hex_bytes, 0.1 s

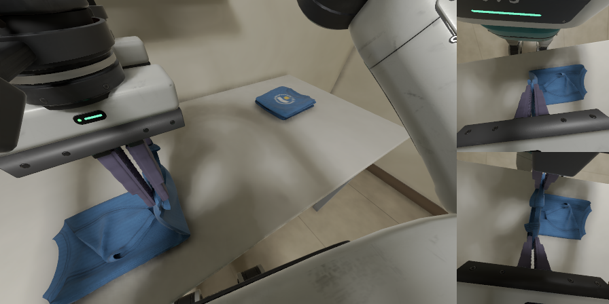R -181 216 239, 2 100 -4, -87 0 -49, 7. L -111 215 115, 0 100 0, -87 0 -49, 8. Base. Head -18 47. Camera 1180, 0 73 68, 100 0 0

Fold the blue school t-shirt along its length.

7F67FB7FF800800800F2F7F47FC800800800800F0C800800800800800
